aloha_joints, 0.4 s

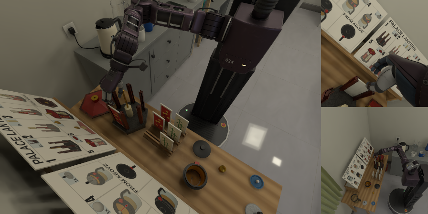R joints 120 75 -115 103 69 -58 43, 531 -372 258, 13 -3 -99, 98 -15 13, 29, tips 13 18 104, 20 60 105, 5 60 105, -8 34 55, -18 32 50. Torso joints 672. Base. Camera 758 -68 732, -48 -24 -84, -45 89 1
[2.100, 1.310, -2.003, 1.803, 1.207, -1.014, 0.749, 0.36, 0.013, 0.018, 0.104, 0.020, 0.060, 0.105, 0.005, 0.060, 0.105, -0.008, 0.034, 0.055, -0.018, 0.032, 0.050, 0.672, 0.000, 0.000, 0.000]

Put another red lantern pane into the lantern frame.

[2.112, 1.252, -2.069, 2.120, 1.000, -1.135, 1.188, 0.36, 0.013, 0.018, 0.104, 0.020, 0.060, 0.105, 0.005, 0.060, 0.105, -0.008, 0.034, 0.055, -0.018, 0.032, 0.050, 0.671, 0.000, 0.000, 0.000]
